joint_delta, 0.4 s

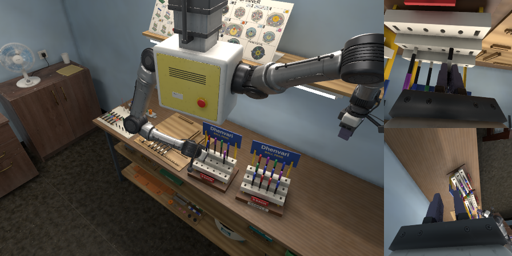R joints 38 137 -77 128 107 -48 -82, 130 -590 533, 0 0 -100, -94 33 0, 24. L joints -13 23 -85 108 -53 -73 80, 85 -1 173, 65 -18 -74, 26 97 0, 8. Torso joints 655. Base. Camera -807 -414 1171, 68 37 -63, 48 -88 -1

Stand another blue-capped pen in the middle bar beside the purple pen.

R500500499500500501500500 L521412479387372513567497
